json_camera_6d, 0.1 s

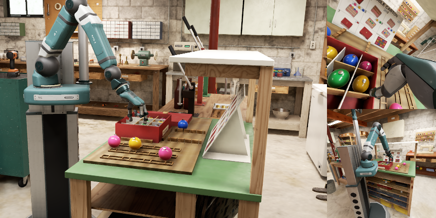R -116 50 1501, 4 96 29, 84 12 -54, 43, tips 15 7 124, 15 86 125, 6 44 74. Base. Camera 1308, 3 -98 -20
{"arm": {"position": [-0.116, 0.050, 1.501], "rotation": [0.548, -0.264, 0.793, 0.835, 0.122, -0.536], "gripper": 0.043, "thumb": [0.015, 0.007, 0.124], "index": [0.015, 0.086, 0.125], "middle": [0.006, 0.044, 0.074]}, "base": [0.000, 0.000, 0.000]}

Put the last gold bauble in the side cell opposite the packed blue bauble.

{"arm": {"position": [-0.119, 0.055, 1.480], "rotation": [0.650, -0.311, 0.694, 0.755, 0.158, -0.636], "gripper": 0.043, "thumb": [0.015, 0.007, 0.124], "index": [0.015, 0.086, 0.125], "middle": [0.006, 0.044, 0.074]}, "base": [0.000, 0.000, 0.000]}
